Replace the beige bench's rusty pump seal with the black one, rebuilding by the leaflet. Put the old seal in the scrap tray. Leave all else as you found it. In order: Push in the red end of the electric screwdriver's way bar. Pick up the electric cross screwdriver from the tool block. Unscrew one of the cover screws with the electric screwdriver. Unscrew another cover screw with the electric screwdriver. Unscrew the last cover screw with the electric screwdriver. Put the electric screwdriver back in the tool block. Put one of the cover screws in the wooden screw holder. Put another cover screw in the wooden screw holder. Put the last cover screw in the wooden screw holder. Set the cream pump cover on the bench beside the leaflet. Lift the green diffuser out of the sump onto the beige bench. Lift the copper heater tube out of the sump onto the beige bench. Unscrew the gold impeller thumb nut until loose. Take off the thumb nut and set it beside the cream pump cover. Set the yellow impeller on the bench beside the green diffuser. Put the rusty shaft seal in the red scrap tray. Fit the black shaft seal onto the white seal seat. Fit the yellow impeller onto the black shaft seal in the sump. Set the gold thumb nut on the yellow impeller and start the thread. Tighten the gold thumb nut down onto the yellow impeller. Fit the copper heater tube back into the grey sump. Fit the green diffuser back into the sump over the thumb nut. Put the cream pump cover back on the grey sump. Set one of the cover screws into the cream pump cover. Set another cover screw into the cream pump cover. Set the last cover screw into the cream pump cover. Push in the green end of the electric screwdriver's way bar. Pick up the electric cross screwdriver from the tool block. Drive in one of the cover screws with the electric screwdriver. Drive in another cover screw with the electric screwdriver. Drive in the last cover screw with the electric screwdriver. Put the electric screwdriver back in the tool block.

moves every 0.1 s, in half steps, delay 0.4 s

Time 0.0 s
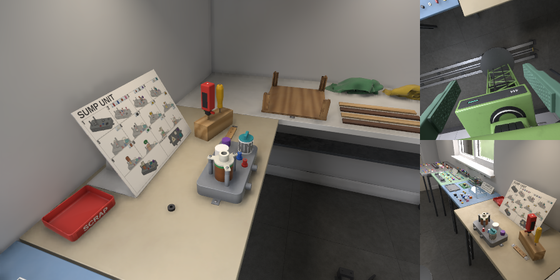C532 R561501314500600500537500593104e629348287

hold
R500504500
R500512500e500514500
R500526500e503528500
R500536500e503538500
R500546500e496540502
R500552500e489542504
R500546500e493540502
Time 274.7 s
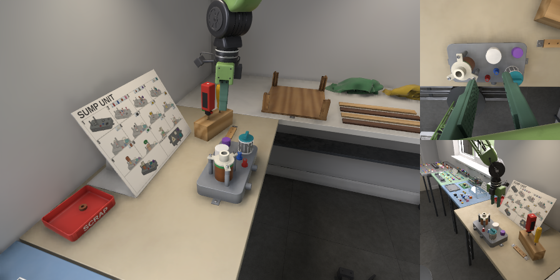C532 R508579424495600497507503600044e564429371

R456486590500462497500
R456484590500464497500
R457484591500464497500
R457486591497464498500
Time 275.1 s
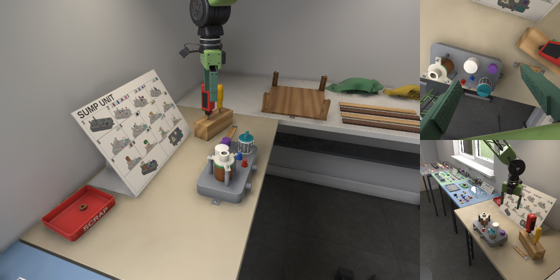C532 R498576445500600495478504597102e559440381

R457486591497464498500
R460488588497464498500
R461488583497466498500
R463502577498470499500
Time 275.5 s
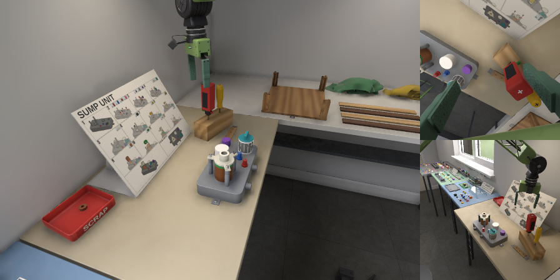C532 R489572465504600495451507587104e553454391

R466522570498474499500
R476538547498482499500
R487546523500490500500
R496532505
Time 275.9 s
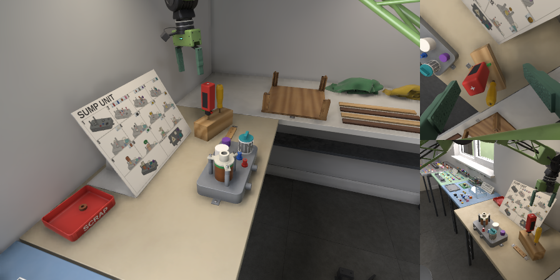C532 R480568485508599493430511570104e546474404

hold
hold
R500500500
hold
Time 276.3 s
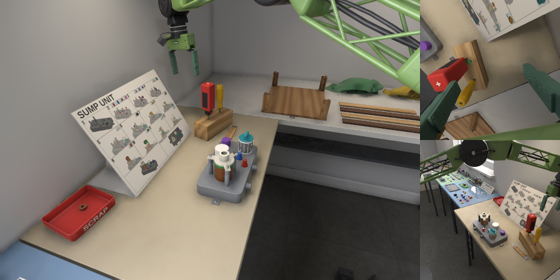C532 R474575495510599493420513559104e541494412

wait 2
R500522500
R499548502
R500574503
R500588503
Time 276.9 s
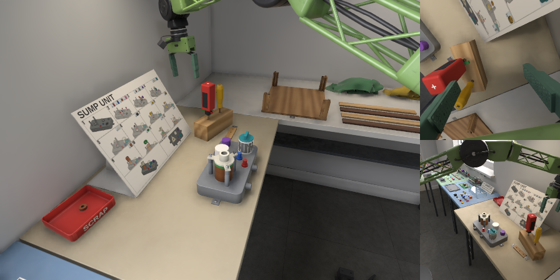C532 R474577495510599493420512559104e540494412

R502590501
R502588501500502500500
R504568498
R508552493
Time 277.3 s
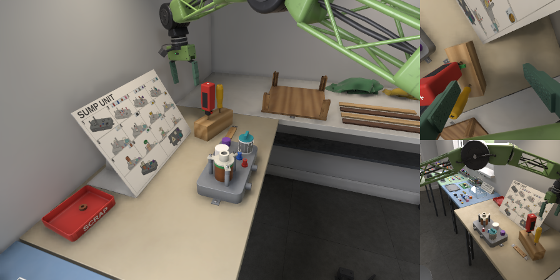C532 R474587496510599493420512559104e540498413

R508536493
R509526495
R509516495
R509508492
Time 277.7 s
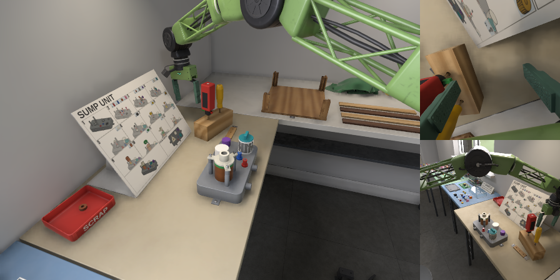C532 R475605496510599493421512560104e538506415

R509506492
R511510493
R509510495
R509508495
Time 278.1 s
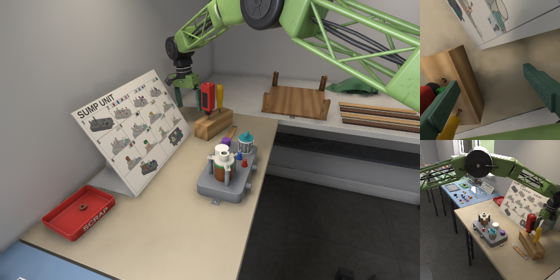C532 R477612494510599493421512560104e538506415

R506506495
hold
hold
hold
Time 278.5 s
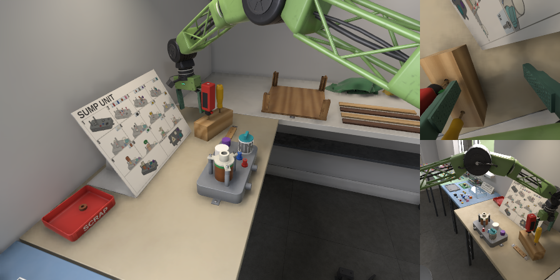C532 R479613493510599493421512560103e539503415

R488490509
R481480515
R482468514
R487454510
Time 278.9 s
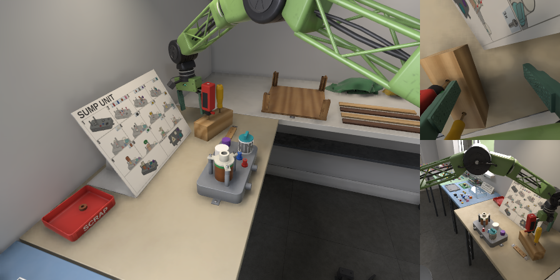C532 R480614492510599493421512560104e539502415

R494434505
R497424500
R501414498
R501414498500502500500
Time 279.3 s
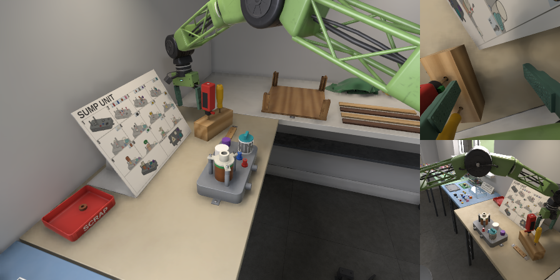C532 R476608495510599493421512560104e538505415

R508416496500516500500
R515422491503532500460
R523444483506546499460
R527468478508558499461
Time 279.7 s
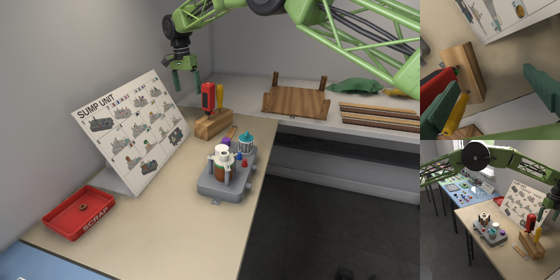C532 R476591495510599493421512560104e540498413

R530488478507564501500
R530496478507566501500
R532498479507566501500
R531498476506564502500
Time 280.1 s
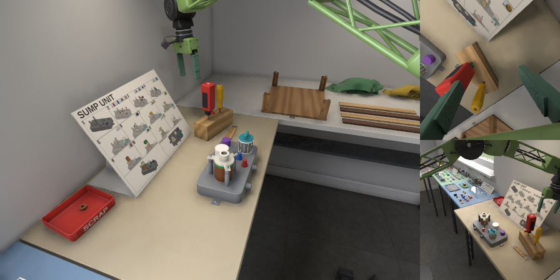C532 R479576492508599494441510580082e544486410

R531498476506564502500
R530498478504566501500
R528498476503566502500
R530500478503562502500
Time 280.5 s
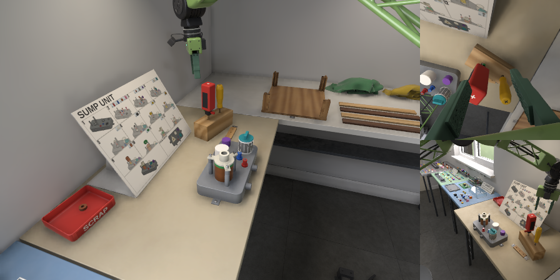C532 R486575487505600496487504599062e550472405

R526498480503554502500
R519500485503544502500
R511498493502524501500
R504498498
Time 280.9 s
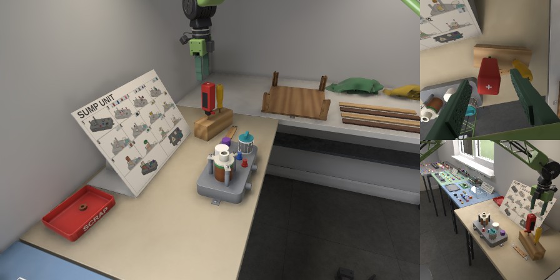C532 R493575482501600499537501593062e555462401

hold
hold
hold
hold
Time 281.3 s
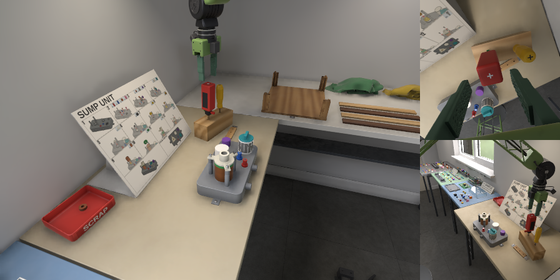C532 R497575479500600500560500580062e558456398

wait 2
R501518498500500503500
R502536497
R502552497500500503500
R500562497
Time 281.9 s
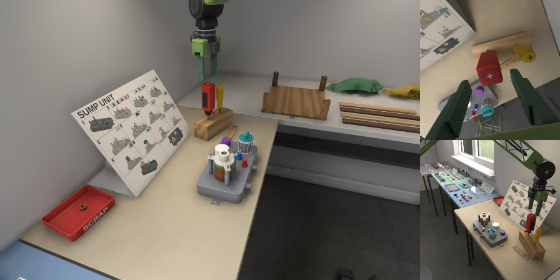C532 R497575479500600500560500580062e558456398

R500566500
R499566502
R499562502
R497554500
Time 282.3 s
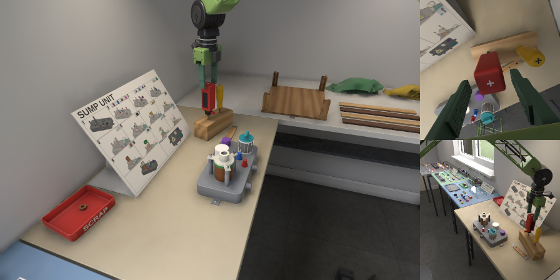C532 R497584479498600500560501580062e558458400

R498540499
R500524500
R500510500
hold
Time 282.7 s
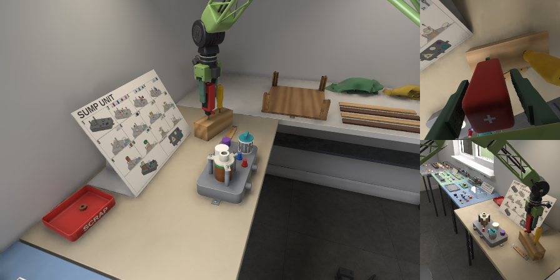C532 R497598479498600500560501580062e555465404

R500500500
R502498501500498500460
R500500500500498500460
R500500500500500500460
